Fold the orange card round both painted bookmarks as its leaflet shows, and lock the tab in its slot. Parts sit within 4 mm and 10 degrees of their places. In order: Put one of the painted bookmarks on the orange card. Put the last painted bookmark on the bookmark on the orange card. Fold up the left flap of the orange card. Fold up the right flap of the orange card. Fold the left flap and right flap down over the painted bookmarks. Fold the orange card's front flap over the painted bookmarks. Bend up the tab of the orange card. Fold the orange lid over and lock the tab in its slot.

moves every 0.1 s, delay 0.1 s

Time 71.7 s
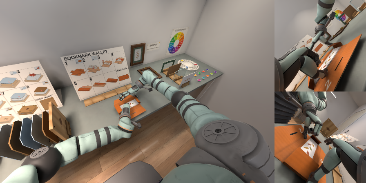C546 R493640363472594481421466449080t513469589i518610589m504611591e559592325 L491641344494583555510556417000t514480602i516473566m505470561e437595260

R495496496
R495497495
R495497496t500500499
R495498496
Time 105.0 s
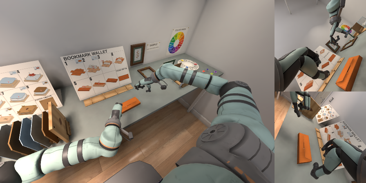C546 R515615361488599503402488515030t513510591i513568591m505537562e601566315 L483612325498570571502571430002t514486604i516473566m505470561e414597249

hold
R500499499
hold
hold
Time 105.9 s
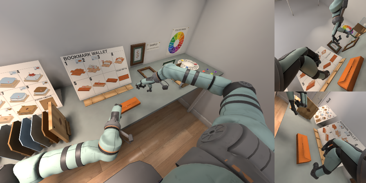C546 R516615361487599502402487516030t513510591i513568591m505537562e602565314 L483612323497569572502572431002t514486604i516473566m505470561e415597248

hold
Lt500505501i501486528m499485533
Lt499511500i502454539m499462543
Lt499515500i501449533m499451537
Lt500516500i500458513m499459516
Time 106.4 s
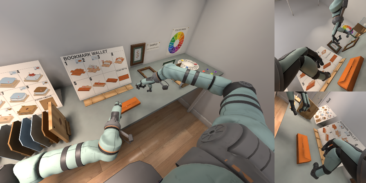C546 R516615361487599502402487516030t513510591i513568591m505537562e602565314 L483612323497569572502572431043t513495605i518437605m504440602e415597248

L500499498t501514499i500474500m500471503
Lt500509498m500484500
Lt499506498i500493498
Li500498499
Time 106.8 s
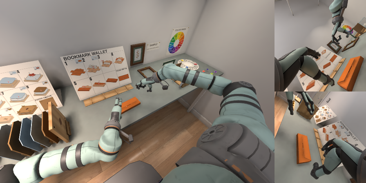C546 R516615361487599502402487516030t513510591i513568591m505537562e602565314 L483612323497569572502572431080t513508603i518412605m503412605e415597248

hold
Lt500501500m500499500
hold
hold
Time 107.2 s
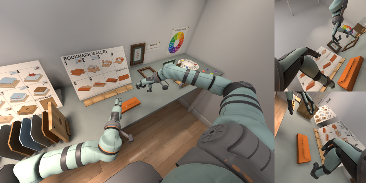C546 R516615361487599502402487516030t513510591i513568591m505537562e602565314 L483612323497569572502572431080t512511603i517414605m503410605e415597248

hold
hold
hold
hold
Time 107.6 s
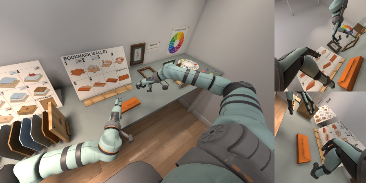C546 R516615361487599502402487516030t513510591i513568591m505537562e602565314 L483612323497569572502572431080t513511603i517414605m503410605e415597248

done
